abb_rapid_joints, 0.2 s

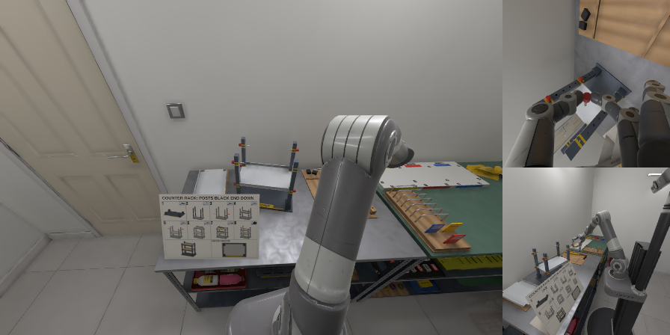R joints 24 28 -38 99 44 82 64, 564 -367 278, 65 26 -71, -75 6 -66, 9, tips 0 -16 175, 30 108 171, 0 16 177, -30 94 177. Torso joints 785. Base. Camera 23 137 805, 75 -17 -64, -22 -97 0
MoveAbsJ [24.3,27.8,-37.8,98.8,44.4,81.9,63.8], vmax, fine, tool0;
g_MoveTo 8.7;
Set_thumb [0.0,-16.1,175.0];
Set_index [30.3,107.5,170.6];
Set_middle [0.0,15.9,177.4];
Set_ring [-30.3,94.3,176.7];
Set_torso [785.1];
Set_base [0.0,0.0,0.0];

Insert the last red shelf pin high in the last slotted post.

MoveAbsJ [23.3,22.6,-37.4,106.1,43.8,86.1,66.7], vmax, fine, tool0;
g_MoveTo 0.0;
Set_thumb [0.0,3.1,166.0];
Set_index [30.3,107.7,170.5];
Set_middle [0.0,-15.1,161.6];
Set_ring [-30.3,94.2,176.7];
